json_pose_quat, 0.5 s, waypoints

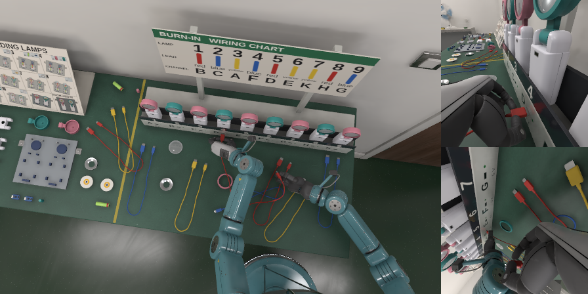R 529 159 132, 25 90 36, 10 34 -93, 1, tips 19 34 106, 18 57 108, 6 44 67. L 654 372 32, 62 5 -78, 9 -100 1, 4, tips 16 -34 106, 18 -60 108, 6 -45 62. Base. Camera 291 333 1357, 24 3 -97, 15 -99 1
{"right": {"position": [0.529, 0.159, 0.132], "rotation": [0.816, -0.562, 0.073, -0.113], "gripper": 0.001, "thumb": [0.019, 0.034, 0.106], "index": [0.018, 0.057, 0.108], "middle": [0.006, 0.044, 0.067]}, "left": {"position": [0.654, 0.372, 0.032], "rotation": [0.010, -0.942, -0.045, -0.332], "gripper": 0.004, "thumb": [0.016, -0.034, 0.106], "index": [0.018, -0.060, 0.108], "middle": [0.006, -0.045, 0.062]}, "base": [0.000, 0.000, 0.000]}

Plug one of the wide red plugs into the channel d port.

{"right": {"position": [0.530, 0.159, 0.132], "rotation": [0.816, -0.562, 0.074, -0.112], "gripper": 0.000, "thumb": [0.019, 0.037, 0.105], "index": [0.019, 0.054, 0.106]}, "left": {"position": [0.663, 0.370, 0.033], "rotation": [0.009, -0.942, -0.044, -0.332], "gripper": 0.000, "thumb": [0.021, -0.053, 0.095], "index": [0.022, -0.040, 0.094]}}
